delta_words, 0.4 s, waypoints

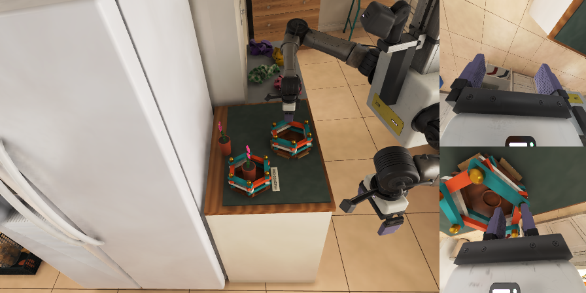R 190 907 1029, 0 100 1, 23 -1 97, 31. L 294 689 381, 0 100 0, -15 0 99, 94. Base. Camera 1036, -11 71 69, 99 15 0

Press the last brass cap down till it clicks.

R down 11 tipnear 1 open 40 L right 1 near 1 tipaway 0 B500500500
